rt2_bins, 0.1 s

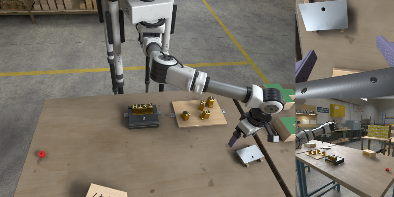R 838 163 960, 0 0 -100, 11 -99 0, 110. Base. Camera 1070 -355 1623, -62 26 -74, 36 93 3

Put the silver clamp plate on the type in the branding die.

0 138 138 126 129 129 119 0 128 128 128
